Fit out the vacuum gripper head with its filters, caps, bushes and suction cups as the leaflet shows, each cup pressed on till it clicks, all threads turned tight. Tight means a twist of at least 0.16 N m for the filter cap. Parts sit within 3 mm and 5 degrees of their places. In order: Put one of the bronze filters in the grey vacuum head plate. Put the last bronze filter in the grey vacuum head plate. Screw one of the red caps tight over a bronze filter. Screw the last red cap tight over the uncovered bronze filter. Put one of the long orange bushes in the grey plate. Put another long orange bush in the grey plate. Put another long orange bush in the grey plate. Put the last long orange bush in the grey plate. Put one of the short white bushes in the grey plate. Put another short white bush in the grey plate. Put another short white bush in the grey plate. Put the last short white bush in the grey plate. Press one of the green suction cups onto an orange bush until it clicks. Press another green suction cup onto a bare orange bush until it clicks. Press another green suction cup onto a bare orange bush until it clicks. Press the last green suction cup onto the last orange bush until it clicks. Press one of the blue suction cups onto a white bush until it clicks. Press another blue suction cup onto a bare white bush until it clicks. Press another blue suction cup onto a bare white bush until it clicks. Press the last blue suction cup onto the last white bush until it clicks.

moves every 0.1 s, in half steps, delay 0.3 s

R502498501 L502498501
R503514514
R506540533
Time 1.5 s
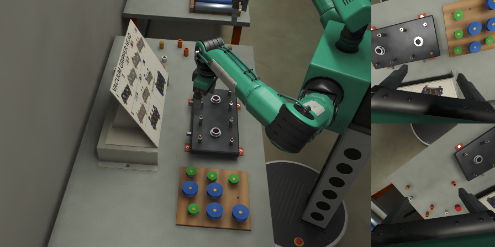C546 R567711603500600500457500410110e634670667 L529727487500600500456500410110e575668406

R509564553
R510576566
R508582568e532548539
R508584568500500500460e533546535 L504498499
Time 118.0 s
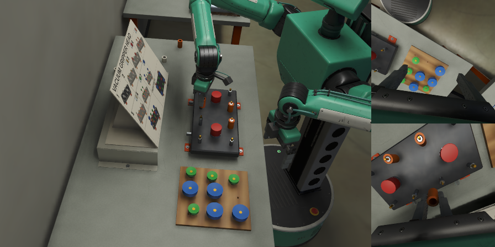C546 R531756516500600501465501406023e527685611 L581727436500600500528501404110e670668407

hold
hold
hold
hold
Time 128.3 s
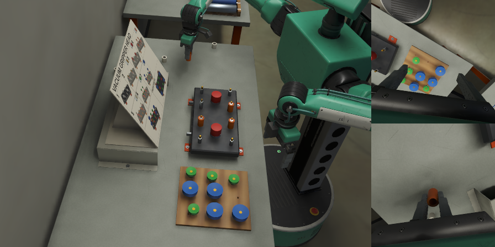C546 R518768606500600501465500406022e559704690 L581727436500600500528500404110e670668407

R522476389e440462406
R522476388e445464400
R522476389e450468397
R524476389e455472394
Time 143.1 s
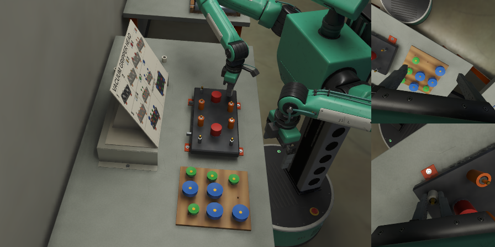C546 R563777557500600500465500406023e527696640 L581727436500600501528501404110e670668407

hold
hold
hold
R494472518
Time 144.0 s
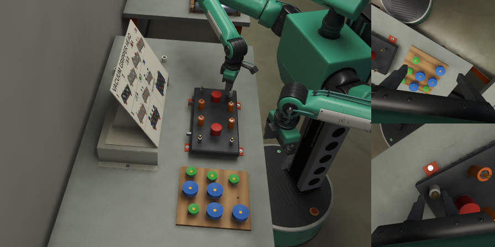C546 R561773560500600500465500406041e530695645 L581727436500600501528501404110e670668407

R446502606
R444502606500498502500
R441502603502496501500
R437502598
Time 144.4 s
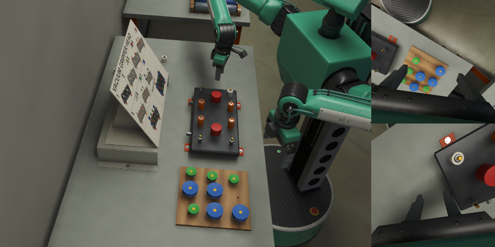C546 R550770580500600499466500406044e543698672 L581727436500600501528501404110e670668407

R423502583502498500500e552520545
R405502565
R391500535500498502500
R385502510502498501500
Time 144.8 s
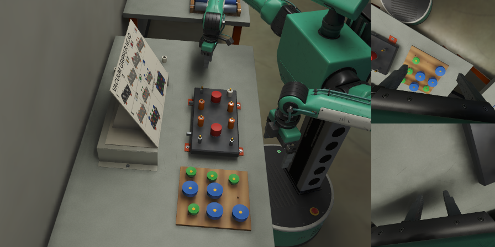C546 R538770601500600499468500405044e561707692 L581727436500600501528501404110e670668407

R381500492502496501500e443478452
R379500486
R381498486
R381500486500498502500
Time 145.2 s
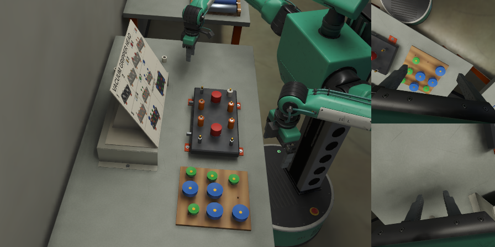C546 R517771610501600499469500405044e561708692 L581727436500600500528500404110e670668407

R381500486e440488432
R381500484500498502500
R381500484501498504500
R383500483501496504500
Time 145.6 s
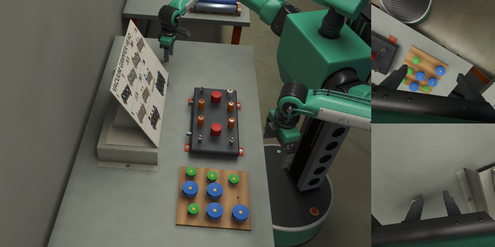C546 R489771608501600500471500404044e547704678 L581727436500600500528500404110e670668407

R381500486
R383500483500498502500
R381500484500498502500
R385504485
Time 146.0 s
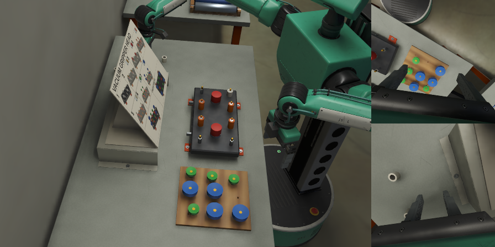C546 R464771605501600500473500404044e535705662 L581727436500600500528500404110e670668407

R412518487500498502500
R444528489
R473522492
hold
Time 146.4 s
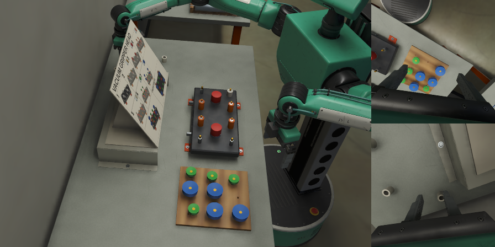C546 R443772603501600499474500404044e527709644 L581727436500600500528500404110e670668407

hold
R502498500
R500500500
R500510500
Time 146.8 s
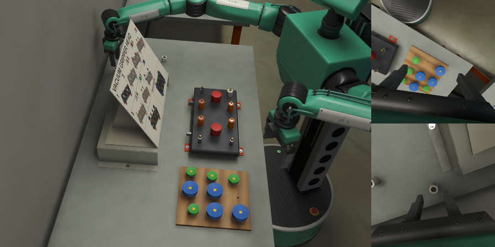C546 R435776601501600500474500403044e523713633 L581727436500600500528501404110e670668407

R502524500
R502542500
R502556500
R502552500
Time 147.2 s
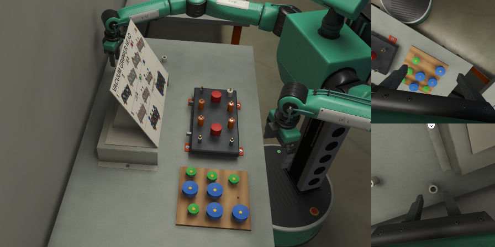C546 R435777601500600500474500403044e523714633 L581727436500600501528501404110e670668407

R504536501
R502516501
hold
hold
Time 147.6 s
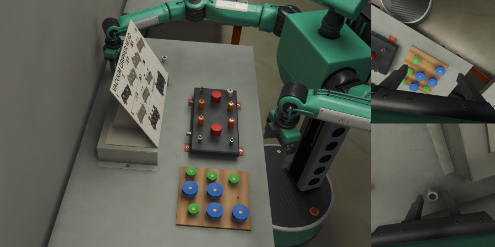C546 R435788601500600500474500403044e523720631 L581727436500600500528501404110e670668407

R504498501500500500470
hold
hold
R502498501
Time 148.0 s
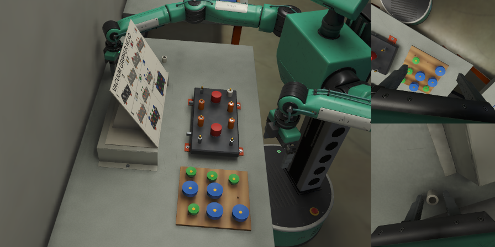C546 R435790601500600500474500403044e523720631 L581727436500600500528501404110e670668407

hold
hold
hold
hold
R504498501
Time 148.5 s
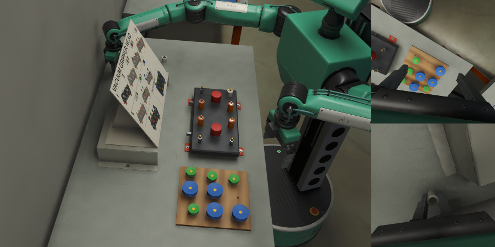C546 R435790601500600500474500403022e523720631 L581727436500600500528501404110e670668407

hold
R504498501
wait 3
R517470502e505474519 Le494498499
R538444503
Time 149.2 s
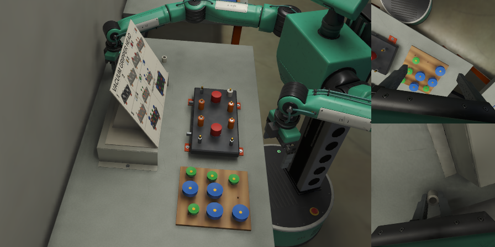C546 R435790601500600500474500403022e523720632 L581727436500600500528501404110e670668407

R568444510
R598466513
R613480516
R614486513
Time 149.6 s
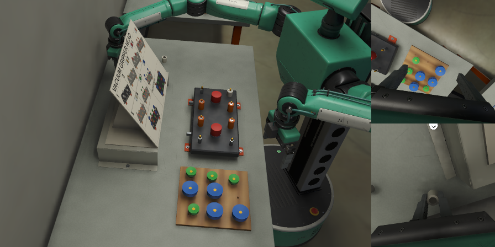C546 R440783601500600500474500403022e524715637 L581727436500600501528501404110e670669407

R614488511e547484583
R614488511e550484576
R616486513e551490572
R616486513500500498500e552494568
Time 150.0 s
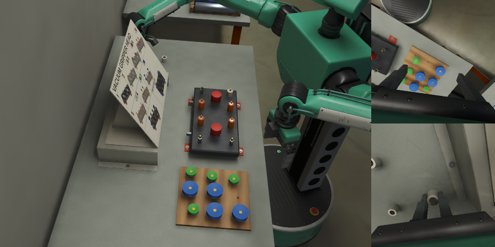C546 R462779604499600500474500403022e534708660 L581727436500600500528501404110e670669407

R616486513e550496560
R614488513
R614488513
R614488511
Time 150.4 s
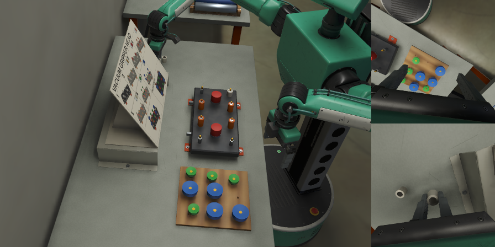C546 R486776606499600500474500403022e545705676 L581727436500600501528501404110e670668407

R616488511
R613486509
R609484492e533502527
R597482468e508488506
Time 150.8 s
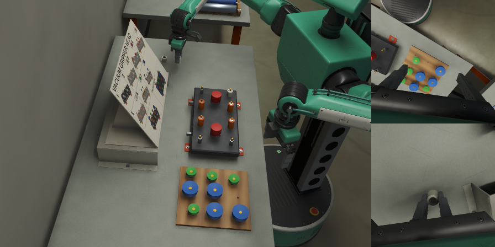C546 R512774609499600500474500403022e559708690 L581727436500600501528501404110e670668407

R568480434
R539480406
R515482391
R501482388498500500500e416462403
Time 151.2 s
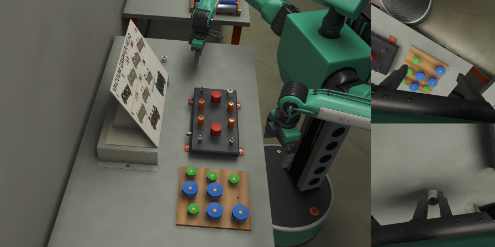C546 R530771605499600500474500403022e563708693 L581727437500600500528500404110e670668407

R499484387e423460397
R499482389e431468393
R499482389e438474392
R498482389e446478390
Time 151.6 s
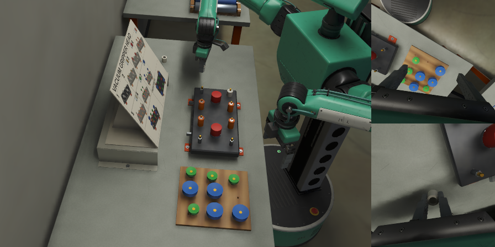C546 R533768583500600501474501403022e547700677 L581727436500600500528500404110e670668407

R497484387e454478388
R498484389e462480388
R498482389e470484388
R498482391e477490388
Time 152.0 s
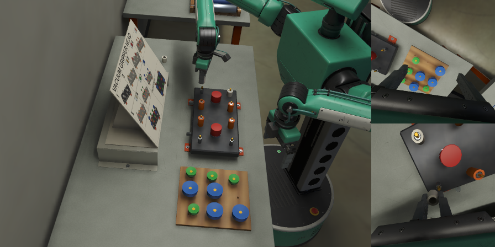C546 R532765560500600501474501403022e534694654 L581727436500600500528500404110e670668407

R498482391e483492389
R498482389e489494387
R498484391e495498388
R498482391e500500393
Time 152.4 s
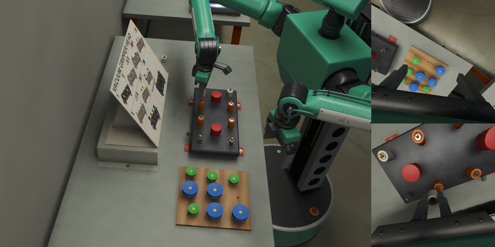C546 R532761536500600501474501403022e527690631 L581727436500600500528500404110e670669407

R498482391e507502393
R498486391e512506390
R496496392e516514391
R496510400e518520399
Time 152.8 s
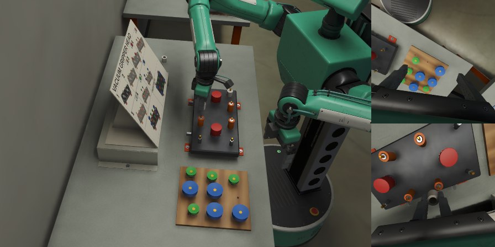C546 R531758513501600500474501403022e526689608 L581727436500600500528501404110e670668407

R498532433
R498546467
R501534494
R499512502
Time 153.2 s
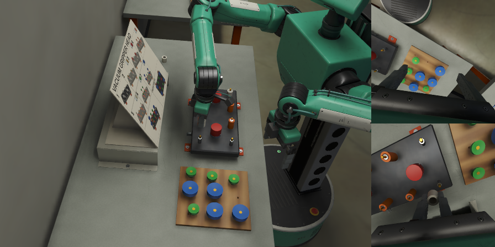C546 R530759490501600501474501403022e529691586 L581727436500600501528501404110e670668407

hold
hold
hold
hold
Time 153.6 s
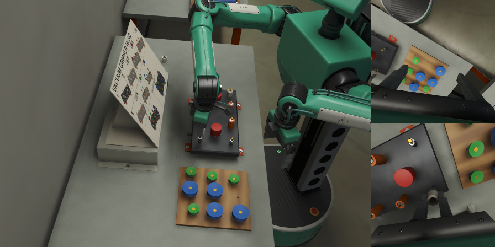C546 R530765488500600500474500403022e529695581 L581727436500600500528500404110e670668407

hold
R499498504
hold
hold
hold
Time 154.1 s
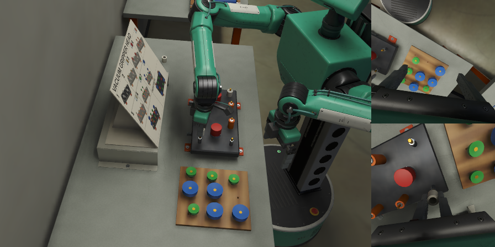C546 R530765488500600500474500403022e529695581 L581727436500600501528501404110e670668407

R500508502
R500516502
R500524502
R502524501
R503518503
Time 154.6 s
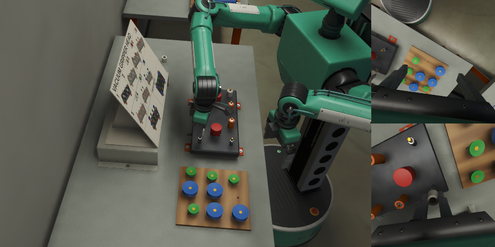C546 R530766488500600500474500403022e529695581 L581727436500600501528501404110e670668407

R501512504
R501510504
R500508502
R502504501
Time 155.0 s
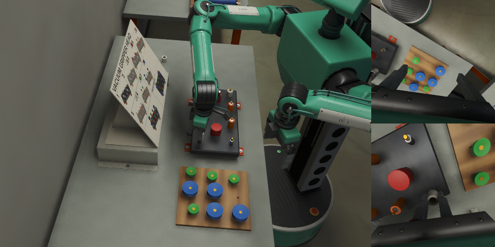C546 R530770488500600500474500403022e528698581 L581727436500600501528501404110e670668407

hold
hold
R501498504
hold
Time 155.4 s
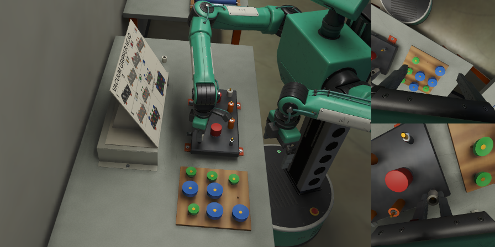C546 R530772488500600500474500403022e528699580 L581727436500600501528501404110e670668407

R501506504
R502514501
R502520501
R503520503
R501516504
R501510504500500500516
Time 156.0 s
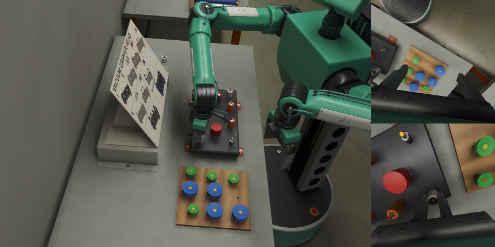C546 R530775488500600500474500403022e528700580 L581727436500600501528501404110e670668407

hold
hold
R502498501
hold
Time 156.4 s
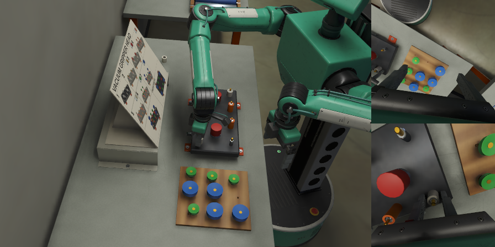C546 R530778488500600500474500403039e528702580 L581727436500600501528501404110e670668407

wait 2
R501462504
R501426506500500500506
R500402525
R500410549500502500500
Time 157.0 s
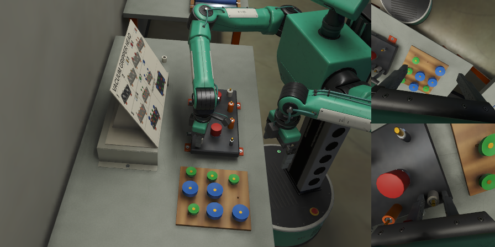C546 R530777488500600500474500403038e528702580 L581727436500600501528501404110e670668407

R495438580e491458574
R495470604500502500500
R493494615
R496506616
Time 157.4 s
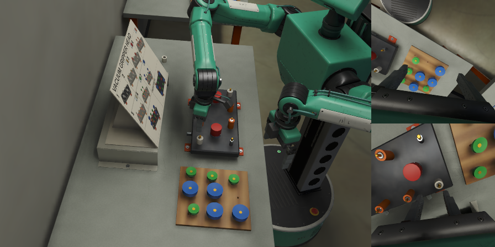C546 R529759495500600500474500404044e528693586 L581727436500600501528501404110e670668407

R496510616501502498500
R496510616e501502607
R494510617502502500500e508500607
R496510616500502500500e514504608
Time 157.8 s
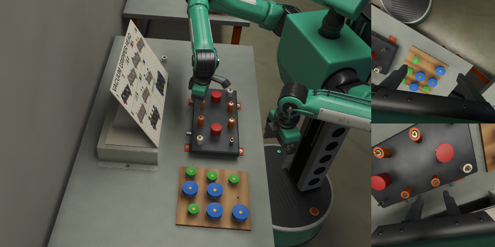C546 R528758518499600499473499404044e526689608 L581727436500600501528501404110e670668407

R495510614500502500500
R496510616
R496510616502502500500
R496510616
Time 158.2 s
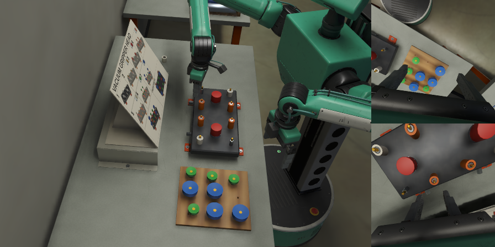C546 R527760541500600499471499404044e527690631 L581727436500600501528501404110e670668407

R495510614502502500500e544522604
R495508614500502500500e554520604
R495508614500502500500e562520600
R493510615
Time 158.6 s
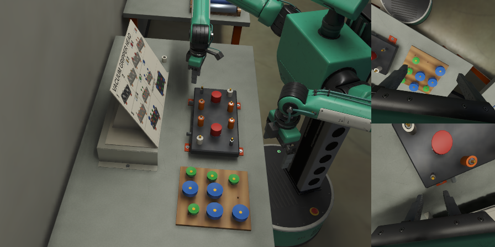C546 R525763565500600500470500404044e534694655 L581727436500600501528501404110e670669407

R486508612502502500500
R477508609
R457510601502502500500
R438510589502502500500e538520538
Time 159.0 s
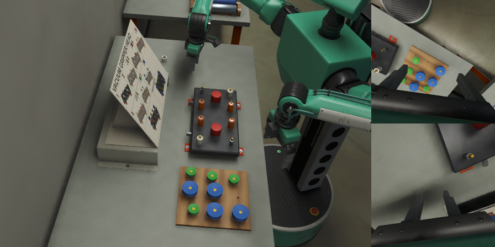C546 R523765592500600499469499405044e551701681 L581727436500600501528501404110e670669407

R419508573500502500500e516510515
R405508558500502500500e498504500
R399508551e482498484
R399508550502502501500
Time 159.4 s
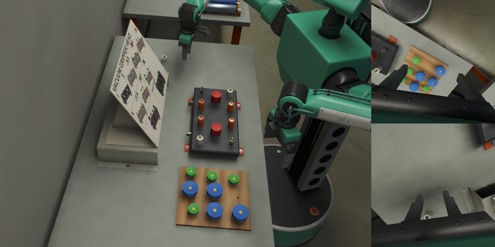C546 R511767611500600499468499405044e560706690 L581727436500600500528500404110e670668407

R399506550
R398506548500502502500
R396506548500502502500
R398506548500502502500
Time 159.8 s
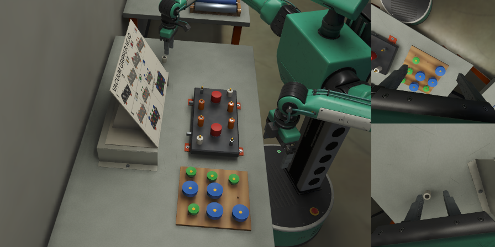C546 R492769620501600500467500406044e557706689 L581727436500600500528501404110e670669407

R398508548
R402512545500502502500e452502448
R424522535e460506454
R452528522e469508464
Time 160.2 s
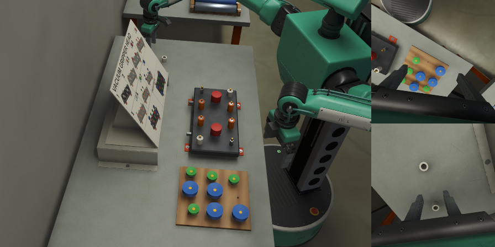C546 R471771631501600499466500406044e551706682 L581727436500600500528500404110e670669407

R478522510e483510480
hold
hold
hold
